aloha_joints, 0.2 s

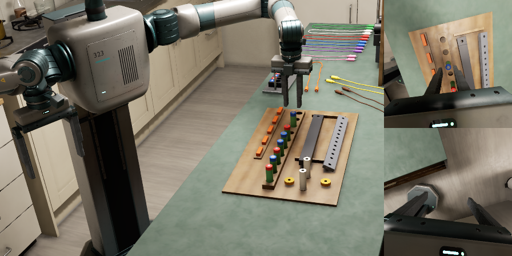R joints 126 70 -108 121 109 -97 51, 457 -393 268, 0 0 -100, 0 -100 0, 128. L joints 90 78 -90 117 -90 90 -23, 476 461 114, -1 0 -100, 89 45 0, 35. Torso joints 702. Base. Camera 1668 -799 960, -73 50 -47, 61 78 -11
[1.568, 1.353, -1.576, 2.048, -1.575, 1.567, -0.404, 0.27, 2.204, 1.219, -1.886, 2.117, 1.897, -1.701, 0.886, 1.00, 0.702, 0.000, 0.000, 0.000]

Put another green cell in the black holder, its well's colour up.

[1.556, 1.352, -1.579, 2.047, -1.585, 1.551, -0.404, 0.27, 2.203, 1.219, -1.887, 2.117, 1.897, -1.700, 0.886, 1.00, 0.702, 0.000, 0.000, -0.001]
